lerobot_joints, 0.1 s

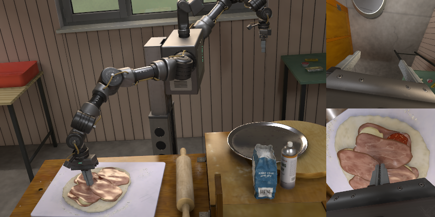R joints 79 141 -127 55 -47 38 -72, -271 -764 52, 14 -10 -99, -99 5 -15, 3. L joints 139 36 -125 110 -74 35 157, 478 296 309, 0 0 -100, 0 100 0, 110. Torso joints 769. Base. Camera 378 -1934 978, -22 88 -43, 98 20 -9
{"right_j1.pos": 79.2, "right_j2.pos": 140.9, "right_j3.pos": -127.2, "right_j4.pos": 54.6, "right_j5.pos": -47.4, "right_j6.pos": 37.8, "right_j7.pos": -71.5, "right_grip.pos": 3, "left_j1.pos": 138.8, "left_j2.pos": 36.1, "left_j3.pos": -124.6, "left_j4.pos": 110.4, "left_j5.pos": -74.4, "left_j6.pos": 34.6, "left_j7.pos": 157.2, "left_grip.pos": 100, "t1.pos": 769.1, "forward.pos": 0.0, "left.pos": 0.0, "turn_left.pos": 0.0}

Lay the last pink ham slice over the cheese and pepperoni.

{"right_j1.pos": 79.7, "right_j2.pos": 140.8, "right_j3.pos": -128.1, "right_j4.pos": 53.4, "right_j5.pos": -47.0, "right_j6.pos": 38.4, "right_j7.pos": -72.1, "right_grip.pos": 17, "left_j1.pos": 138.7, "left_j2.pos": 36.0, "left_j3.pos": -124.6, "left_j4.pos": 110.4, "left_j5.pos": -74.4, "left_j6.pos": 34.5, "left_j7.pos": 157.2, "left_grip.pos": 100, "t1.pos": 769.1, "forward.pos": 0.1, "left.pos": 0.2, "turn_left.pos": 0.0}
